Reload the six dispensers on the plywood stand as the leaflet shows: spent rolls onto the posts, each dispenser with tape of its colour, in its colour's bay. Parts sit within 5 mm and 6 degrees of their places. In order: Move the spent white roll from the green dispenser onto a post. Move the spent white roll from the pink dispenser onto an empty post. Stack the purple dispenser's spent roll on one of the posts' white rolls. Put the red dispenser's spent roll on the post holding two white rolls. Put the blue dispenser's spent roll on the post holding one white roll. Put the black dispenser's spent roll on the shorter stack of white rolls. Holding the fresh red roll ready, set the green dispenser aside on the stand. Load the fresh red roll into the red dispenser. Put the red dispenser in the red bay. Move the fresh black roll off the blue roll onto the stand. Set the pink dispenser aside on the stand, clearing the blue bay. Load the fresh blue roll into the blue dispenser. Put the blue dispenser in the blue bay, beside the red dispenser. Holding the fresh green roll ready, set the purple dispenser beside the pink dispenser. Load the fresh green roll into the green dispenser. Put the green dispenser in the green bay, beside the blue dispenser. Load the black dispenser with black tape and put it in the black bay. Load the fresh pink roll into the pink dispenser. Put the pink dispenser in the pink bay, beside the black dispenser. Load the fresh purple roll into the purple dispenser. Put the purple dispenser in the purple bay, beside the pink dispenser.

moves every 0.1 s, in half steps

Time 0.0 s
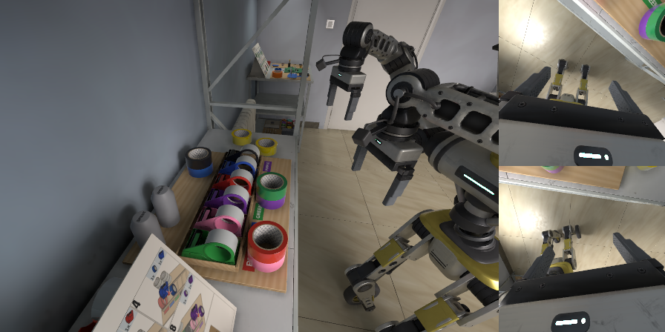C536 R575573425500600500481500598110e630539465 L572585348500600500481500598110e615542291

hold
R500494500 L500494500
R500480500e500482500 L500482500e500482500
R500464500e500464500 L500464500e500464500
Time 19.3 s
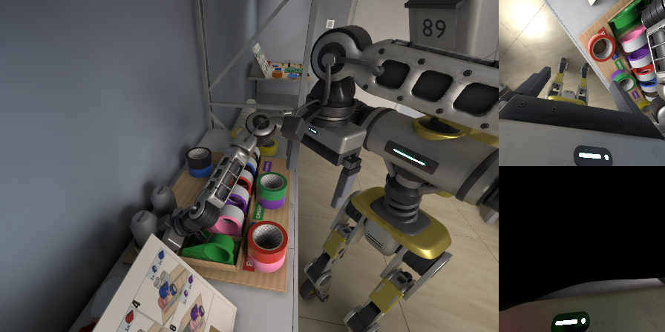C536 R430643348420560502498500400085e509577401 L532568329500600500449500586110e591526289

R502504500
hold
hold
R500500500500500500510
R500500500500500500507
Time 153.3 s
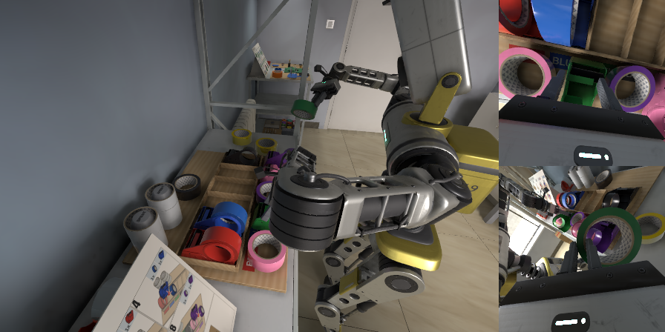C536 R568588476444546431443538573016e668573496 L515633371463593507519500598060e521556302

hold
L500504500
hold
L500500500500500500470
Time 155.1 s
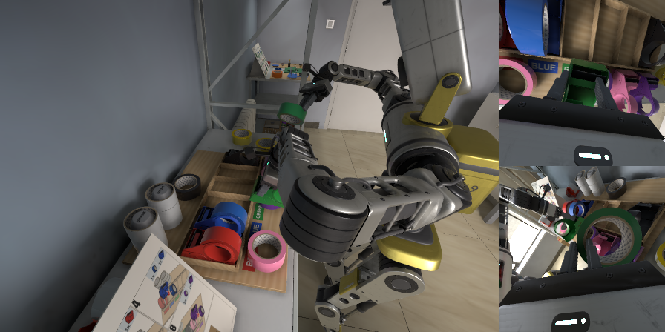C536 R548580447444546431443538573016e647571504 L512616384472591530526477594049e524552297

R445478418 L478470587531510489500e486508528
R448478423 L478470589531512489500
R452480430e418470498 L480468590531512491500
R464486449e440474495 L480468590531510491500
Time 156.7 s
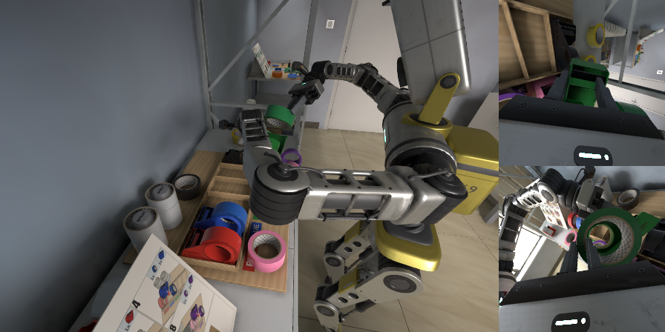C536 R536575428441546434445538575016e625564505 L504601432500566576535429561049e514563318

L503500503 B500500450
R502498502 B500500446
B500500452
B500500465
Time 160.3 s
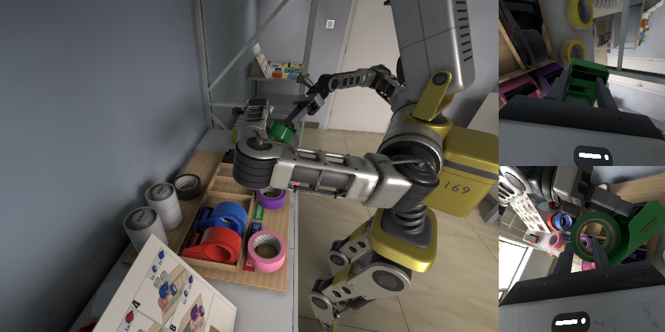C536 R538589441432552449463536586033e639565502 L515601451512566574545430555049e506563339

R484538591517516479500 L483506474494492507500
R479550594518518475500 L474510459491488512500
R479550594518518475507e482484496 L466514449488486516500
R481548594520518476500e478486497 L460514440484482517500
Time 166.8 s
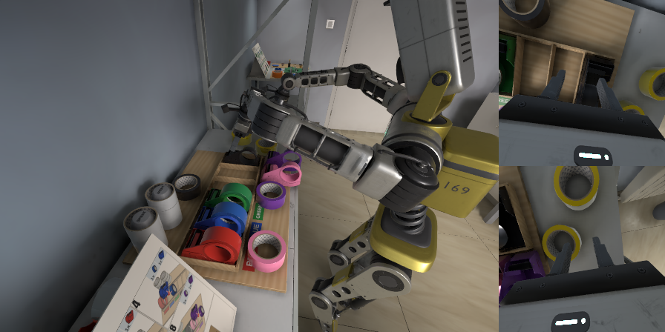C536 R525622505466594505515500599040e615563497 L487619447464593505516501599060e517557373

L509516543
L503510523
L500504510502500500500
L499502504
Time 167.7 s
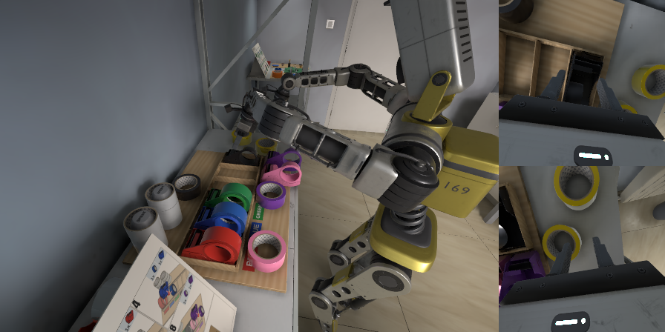C536 R525622505466594505515500599040e615563497 L488622454463593506516500599060e520561380

L485536503
L483540504500502500500
L483540504
L485536503500502500500e506516510
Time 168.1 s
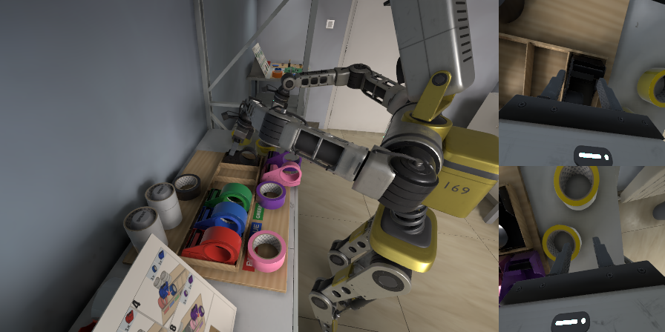C536 R525622505466594505515500599040e615563497 L484631454463593507518500598060e521567382

L489528502e505512507
L491518502
L496510501
hold
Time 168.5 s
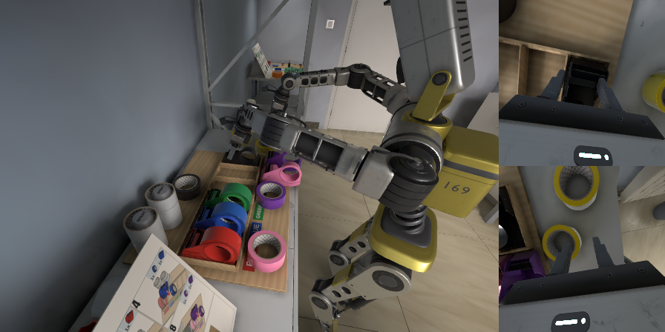C536 R525622505466594505515500599040e615563497 L482635455463593507518500598060e521569383

hold
L500500500500500500470
hold
hold
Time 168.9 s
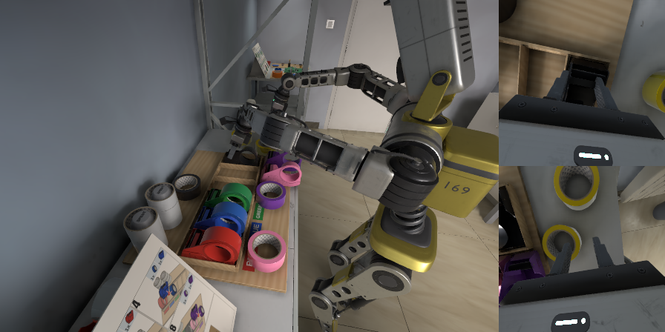C536 R525622505466594505515500599040e615563497 L482635455463593507518500598049e521569383

hold
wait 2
L500484500
L500466500
L504452501504502499500
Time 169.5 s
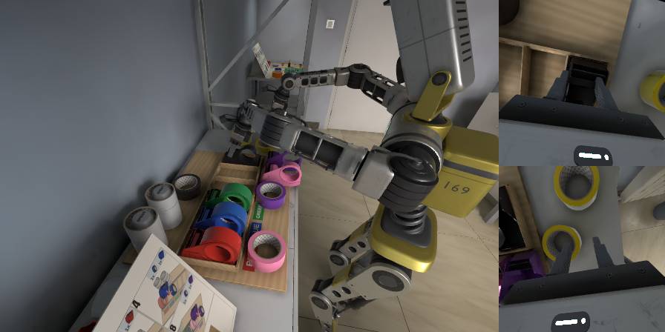C536 R525622505466594505515500599040e615563497 L482632455463593507518500598049e521568383

L510448500509506498500
L525454499516510493500
L538462496523514489500
L542468495526518485500e466476431
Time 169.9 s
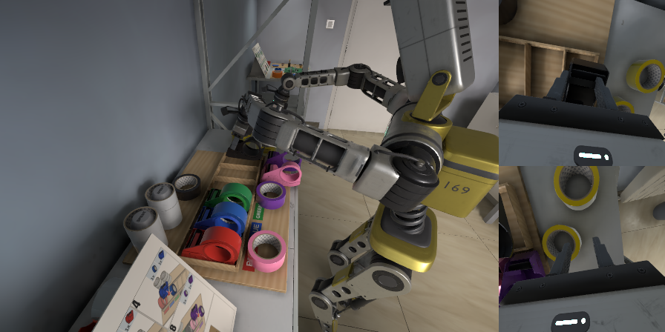C536 R525622505466594505515500599040e615563497 L488622454468593520525488596049e515561373

L542470497526518485500
L544470498528518486500
L544470498528518486500
L544468496527518488500
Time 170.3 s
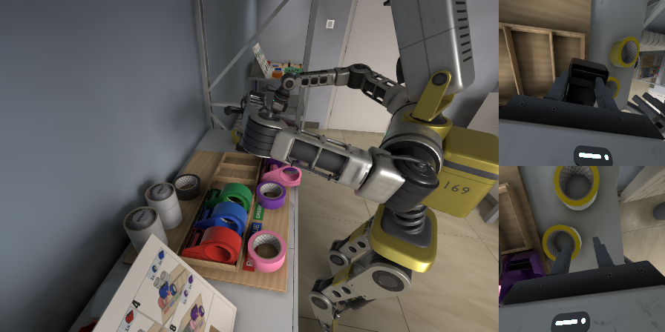C536 R525622505466594505515500599040e615563497 L497615454483589543536465587049e510559358

L544468496527518488500
L544468498528520486500
L544468496526520485500
L544468496525518487500e492514453
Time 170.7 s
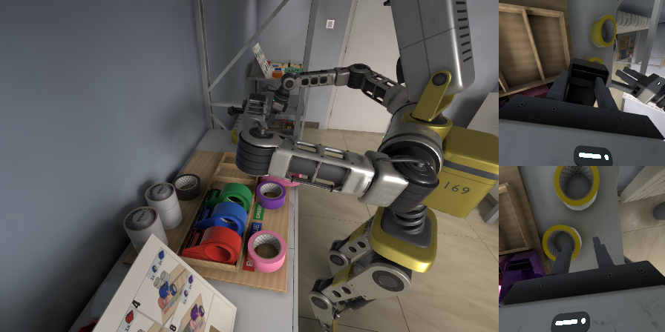C536 R525622505466594505515500599040e615563497 L507607453499578562543444571049e506563347

L542468495525516487500e494514462
L536472496523514489500
L528478496518512492500
L515490497
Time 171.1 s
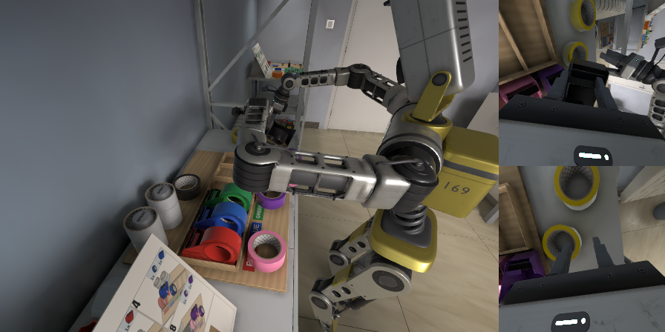C536 R525622505466594505515500599040e615563497 L515601452512566574545430556049e505566339

L504496499
hold
hold
B500500501
B500500506
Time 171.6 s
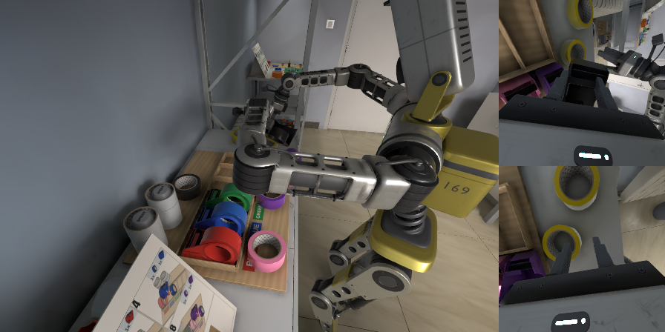C536 R525622505466594505515500599040e615563497 L515601451512566574545430555049e505566339

B500500516
B500500528
R498500498 L498500498 B500500539
B500500549
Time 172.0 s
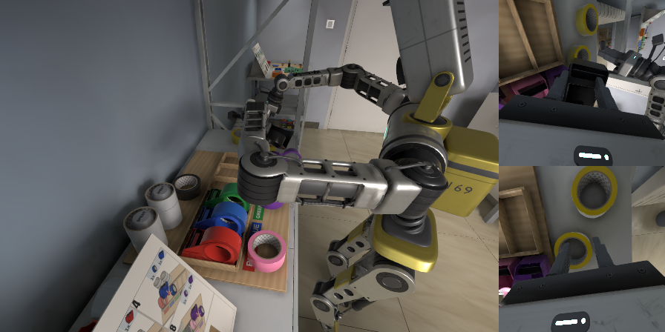C536 R517622499466594503508500600040e606563496 L511601445507566575541430558049e509566329

R498500498 L498500498 B500500557
B500500564
B500500570
B500500574
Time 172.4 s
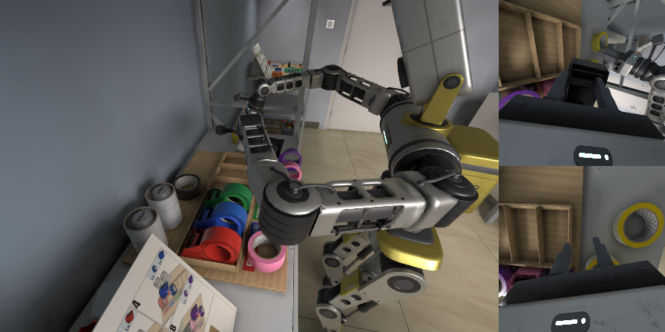C536 R493622474466594496487500599040e582563491 L498601419491566575528430565049e520566308

B500500575
B500500575
B500500573
B500500570
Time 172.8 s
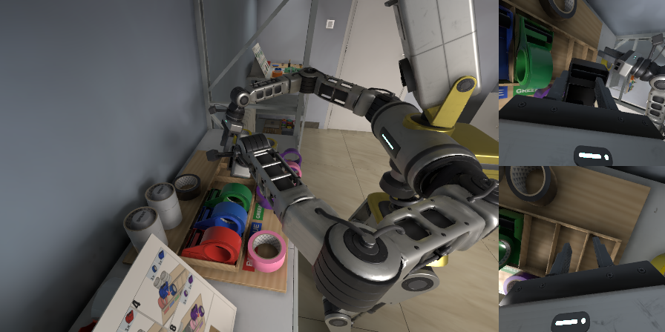C536 R474622441468594488464500593040e556563478 L491601390474566571512430570049e538566286

B500500565
B500500558
B500500550
B500500540
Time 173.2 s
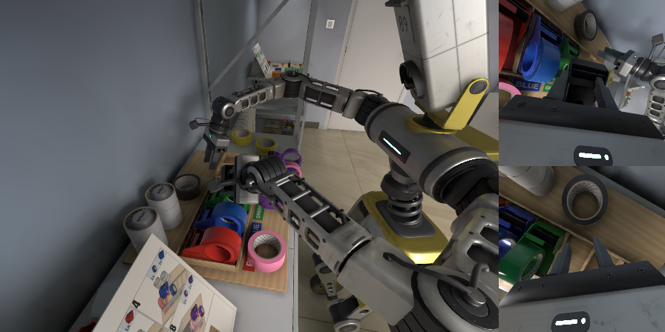C536 R464622413471594483448500585040e539563465 L491601366462566565499429571049e556566273

B500500530
R500500502 B500500518
L500500502 B500500507
R501500504 L499500504
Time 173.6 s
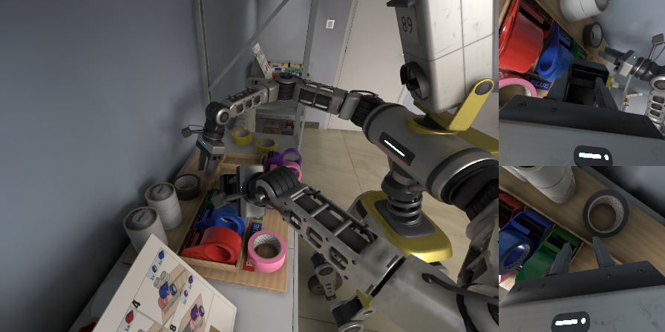C536 R462622403472594481443500582040e533563459 L492601357458566562495429571049e562566269

hold
hold
hold
R487506495
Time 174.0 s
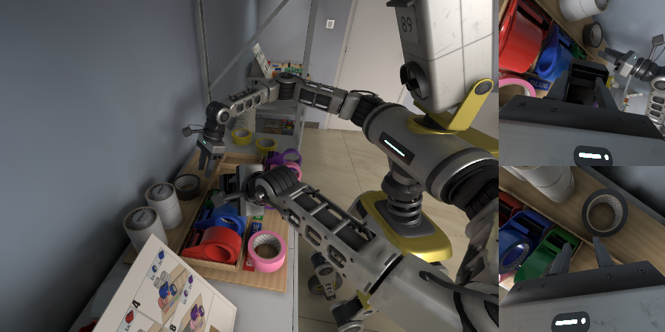C536 R462622404472594481443500582040e534563460 L492601358458566562495430571049e562566269

R473512492
R458516486500498500500
R451518483
R458516484
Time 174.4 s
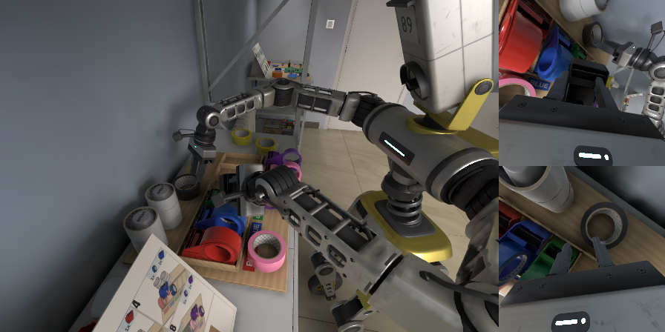C536 R454625401472594480442500581040e529567451 L492601358458566562495430571049e562566269

R471512491
R484506496
R494502499
hold
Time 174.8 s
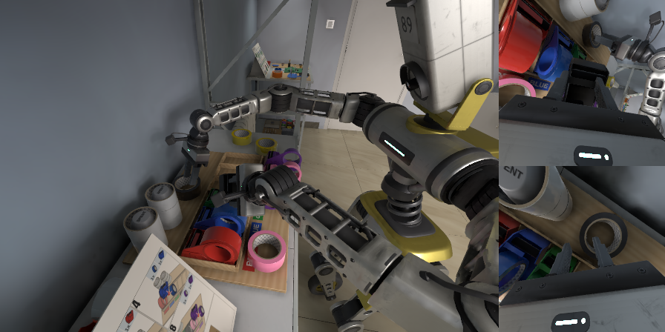C536 R450627400472594480442500581040e528569446 L492601358458566562495430571049e562566269

hold
R498516500
R496532499
R496544499500498500500
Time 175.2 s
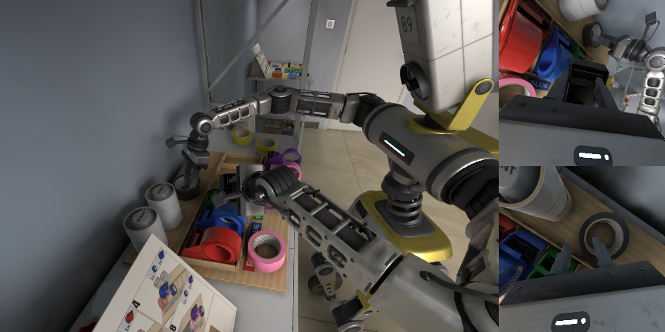C536 R449630400472594480442500581040e527571445 L492601358458566562495430571049e562566269

R496546499
R498540500
R500526500
R500512500
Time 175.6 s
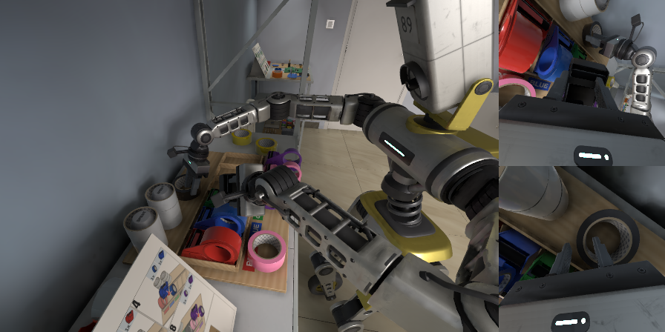C536 R449639400472594480441500581040e527575444 L492601358458566562495430571049e562566269

hold
hold
R500500500500500500460
hold
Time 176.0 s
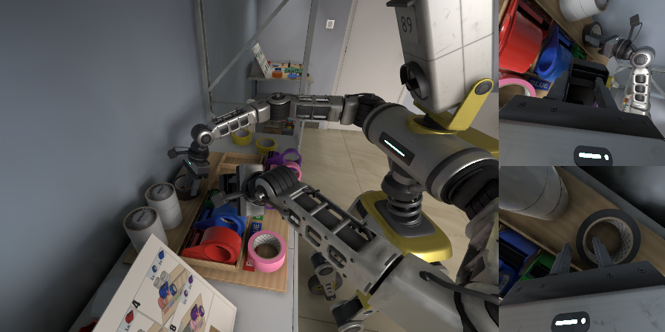C536 R449639400472594480441500581026e527576443 L492601358458566562495430571049e562566269

hold
hold
hold
hold
R500482500e500482502 L501500494
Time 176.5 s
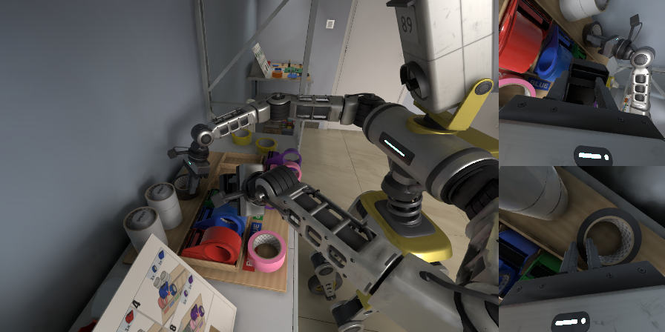C536 R449639400472594480441500581017e527576443 L492601358458566562495430571049e562566269

R504462499498498502500 L503500488500498500500
R518434494489494502500
R533418491479488503500
R543408489472486504500 L500500500
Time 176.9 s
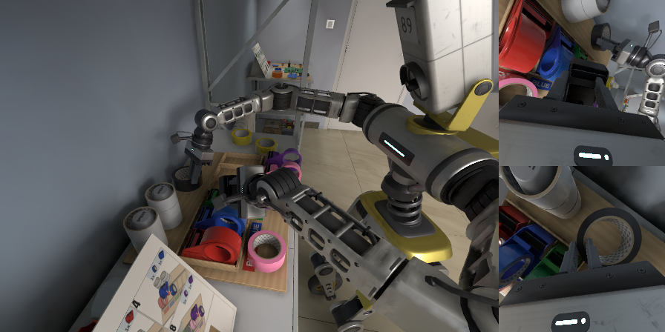C536 R454624398472590468437508577017e529570452 L492601357457566562494430571049e563567268

R548408486470484504500
R551406485468482505500e531484564
R553406485468480505500e534484559
R552406487468480505500
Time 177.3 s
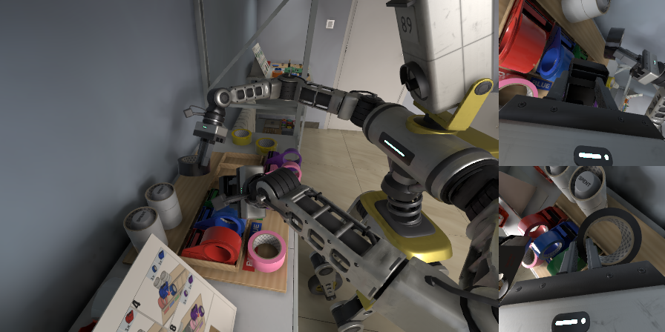C536 R464606396474581447428520566017e537566466 L492601356457566562494430571049e563567268

R551406485466482505500
R555406484467482503500
R561410485469482503500
R572420481470482506500e530502538
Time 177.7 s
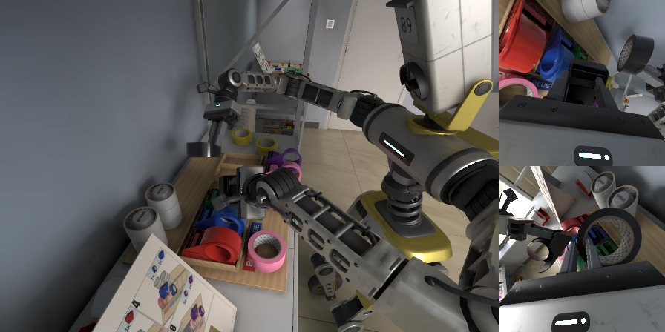C536 R478584392482562424418533547017e543566475 L492601356457566562494430571049e563567268

R583434476474484504500e534500538
R593456470481488504500e535502537
R598476465485492503500e535506535
R599490461487494501500e531504527
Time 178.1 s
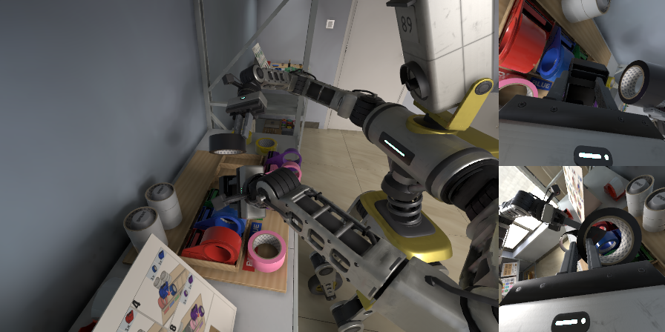C536 R499576385486550415414536535017e551567484 L492601356457566562494430571049e563567268

R596496456492494500500
R589498452494496501500
R576498452
R556500461498498500500
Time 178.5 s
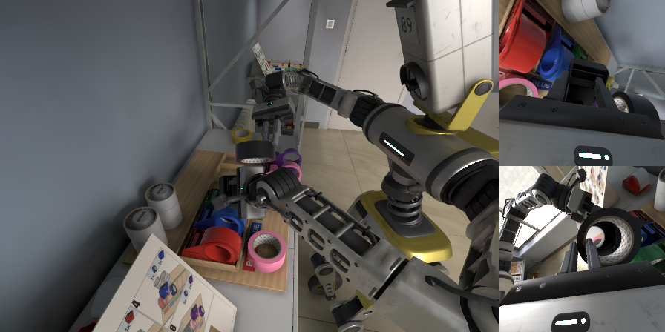C536 R517575374488547412413538532017e554566486 L492601356457566562494430571049e563567268

R532500474498498500500
R515498487
R508498494
hold
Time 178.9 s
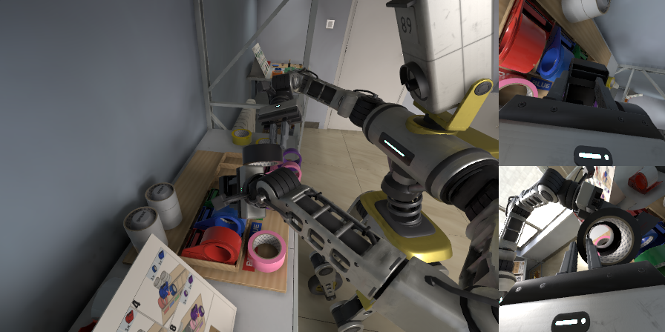C536 R520575371489546412413538531017e553565485 L492601356457566562494430571049e563567268

hold
R500500500
hold
R500502498
R501510488500498502500
R501522478
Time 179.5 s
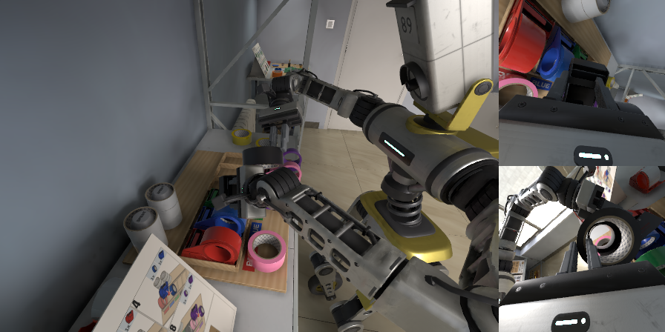C536 R521576370489546412413538530017e552565484 L492601356457566562494430571049e563567268

R499534469
R500542465e477500476
R501538469e481502483
R500528480498500502500e487502485
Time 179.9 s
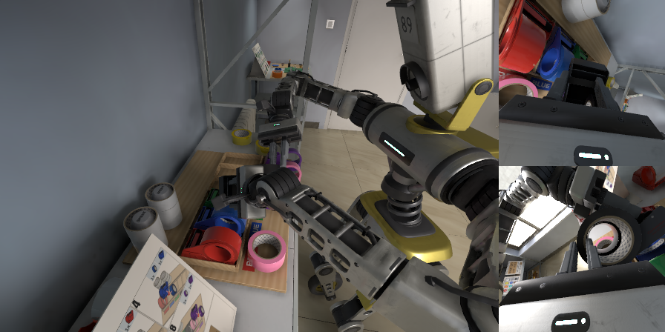C536 R520585362490546412412538530017e547566480 L492601356457566562494430571049e563567268

R499520485
R501514488
R501514486
R502516484
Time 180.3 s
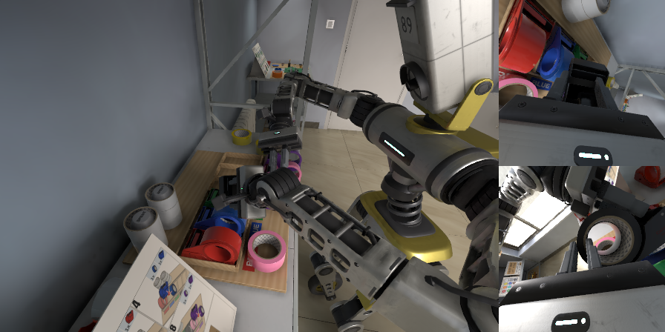C536 R520589359489545412412537530017e545567478 L492601356457566562494430571049e563567268

R500516482
R502520480
R503520478
R502516482
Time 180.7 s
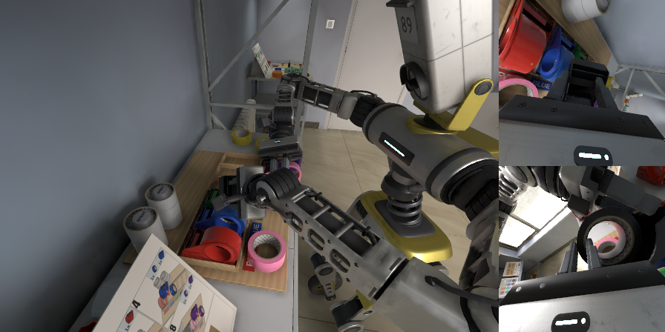C536 R521593355489545412412537530017e542567475 L492602356457566562495430571049e563567268

R502510490
R501506494500498500500 L501496504
hold
R503502497
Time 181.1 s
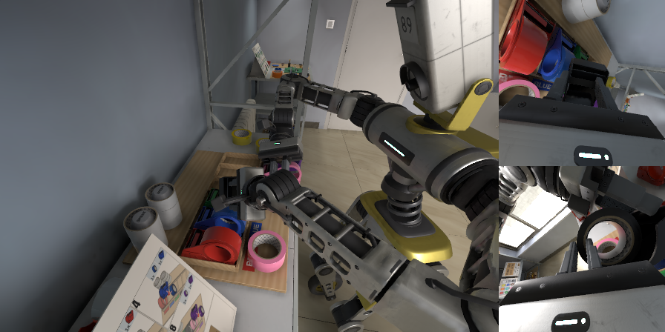C536 R521594355489545412412537530017e541567474 L492602356457566562496430571049e563567268

R503504497500498498517
hold
R498504498500500500500
hold
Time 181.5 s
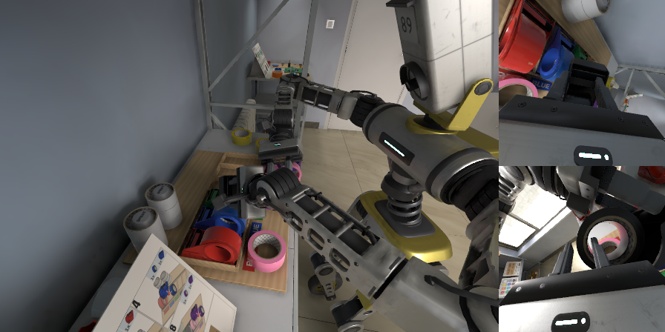C536 R521594354490545412412538530034e541567473 L492601357457566562495430571049e563567268

hold
R502498500
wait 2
L500498498
L501492488498496500500
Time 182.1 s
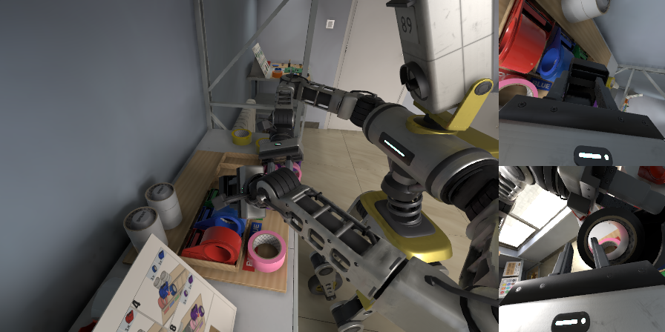C536 R521594354490545412412538530034e541567473 L492601356457566562495430571049e563567268

R500498502 L500486473494492501500
R500488510 L500478455487490501500
R498478520502500500500 L498472438481488502500
R499480522506504499500 L501466422477482503500
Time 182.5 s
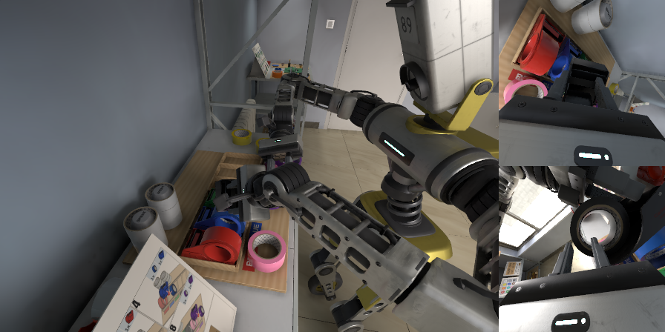C536 R521592356489546412412537530034e543567475 L491597347452570552490437577049e566562265

R499488514513508499500 L505466413472480504500e535458479
R499514494521512497500 L511470406472478504500e540460478
R500542473528514496500 L518478404472478504500
R500552463530516496500e462460432 L526486401470478504500
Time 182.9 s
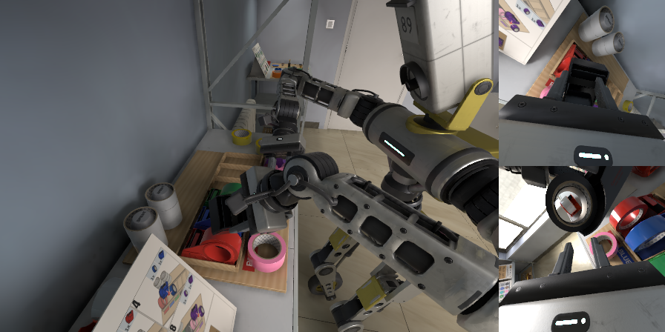C536 R520595355484559421416534542034e540560470 L494591326442577527479454586049e575555260

R500552463530518496506e463462426 L533492401470478504500
R500552465528518496500 L540496402472478504500
R502552466528518496500 L546500406472478504500
R502552466530516494500 L549500409470478504500
